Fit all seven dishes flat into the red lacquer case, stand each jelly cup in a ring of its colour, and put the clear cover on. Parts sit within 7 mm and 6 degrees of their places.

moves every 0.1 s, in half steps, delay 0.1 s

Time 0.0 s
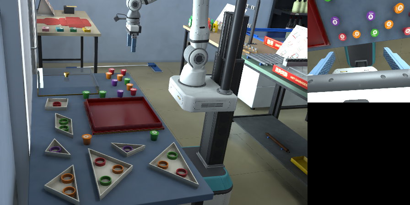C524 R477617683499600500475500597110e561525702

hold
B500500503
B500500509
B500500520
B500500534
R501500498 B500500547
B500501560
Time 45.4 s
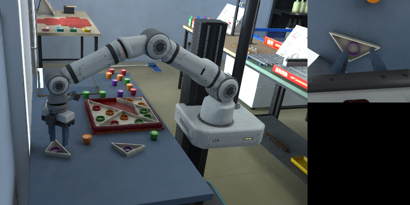C524 R425663510500600500589500454048e504576549

hold
hold
R500504500500500500466
R500506500
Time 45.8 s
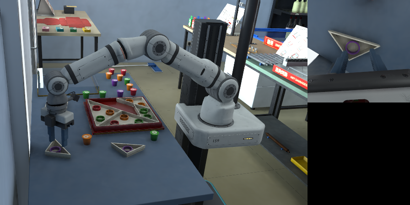C524 R425663509500600500588500453048e504576549

R500510500
R499510502
R501514503
R502518501
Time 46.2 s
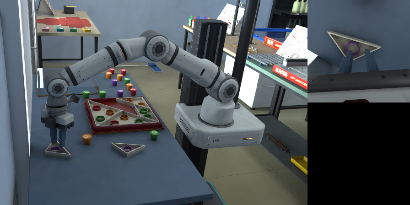C524 R425665510500600500588500453022e503577548

R502526501
R500532500
R500532500
R500524500
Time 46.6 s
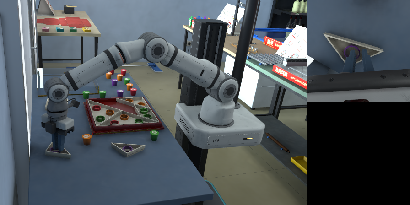C524 R425671510500600500588500453014e503579548

hold
R500504500
R500500500
hold
hold
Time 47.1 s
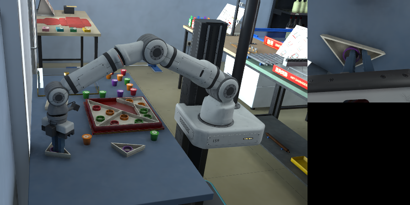C524 R425673510500600500588500453014e502580548

R500500500500500500486
hold
hold
hold
hold
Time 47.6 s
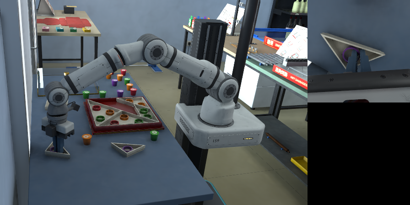C524 R425673510500600500588500453006e502580548

hold
R500494500
R500484500
R503472504
R510464512
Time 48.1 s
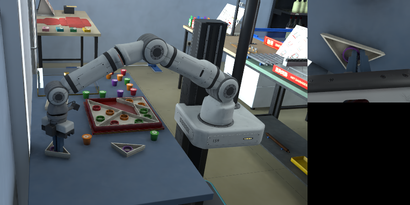C524 R425672510500600500588500453005e502580548

R519456528500502500500
R530452545500506500500
R542450561500508500500
R552456573500510500500
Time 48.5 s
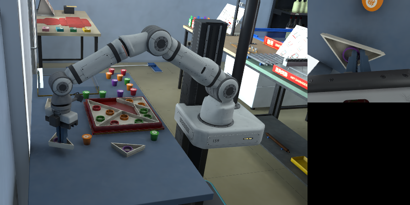C524 R428664515500600500588500452005e506571552

R559468581501510498500
R561484586501512498500
R561496589501512498500
R562500587500512500500
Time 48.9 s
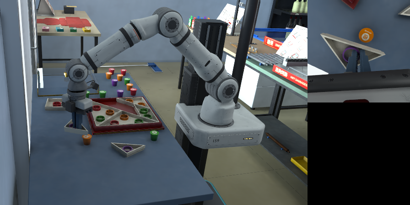C524 R439658530500600500584500445005e515555561

R564502588500510500500
R564502588503510499500
R561504589503512499500
R562504587501512498500
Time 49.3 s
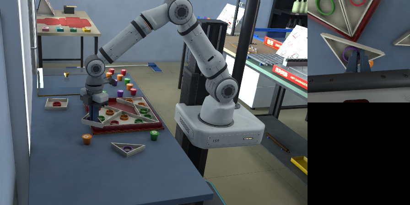C524 R452658548499600500579500439005e524545570

R561504589500512500500
R561504589500512500500
R562504587500512500500
R562504587501512498500
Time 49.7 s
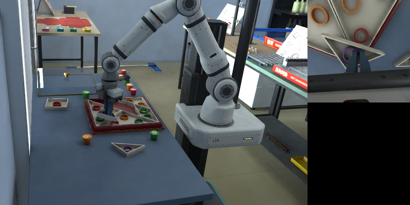C524 R464659566499600500574500433005e532538579

R562506587501510498500
R561506589503510499500
R558506583502510501500
R552506573500510500500
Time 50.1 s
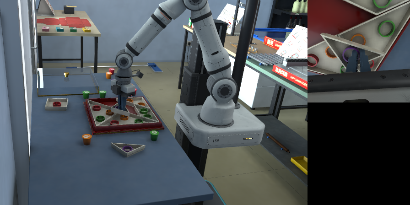C524 R477661584500600500569500427005e540534586

R541506556501508498500
R528504542501506498500
R516502525
R508500511
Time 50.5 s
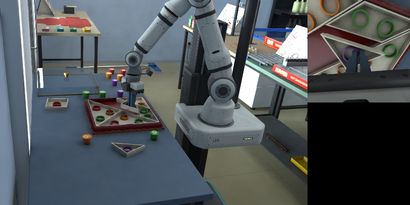C524 R485662596500600500564500423005e545532591

hold
hold
hold
R501508498500498500500
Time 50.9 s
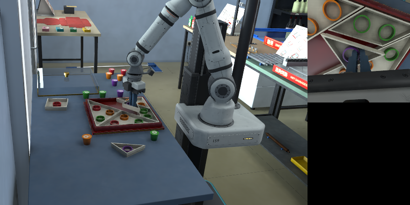C524 R486662598500600500564500423005e545532592

R503518499500494500500
R503526499
R502526501
R500526500
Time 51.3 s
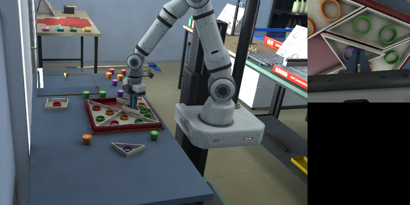C524 R487666598500600500566500425005e543533592

R500524500
R500518500
R500512500
hold
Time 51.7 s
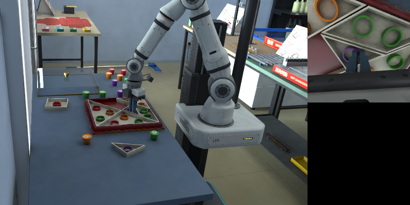C524 R487670598500600500566500425005e539535592

hold
hold
R500500500500500500510
R500500500500500500509
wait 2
